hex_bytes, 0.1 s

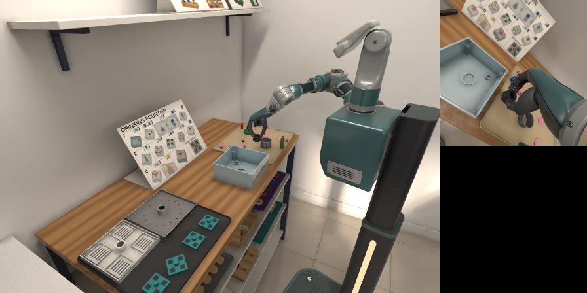R 157 532 1075, 0 100 -1, -91 0 42, 23, tips 15 28 124, 23 66 125, 6 67 125, -10 42 57, -21 41 52. Base. Camera 1565, -2 48 88, 100 3 0

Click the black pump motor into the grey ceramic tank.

91C85B83880A7F8774E99800800800800800800800800800800800800800800800800800800
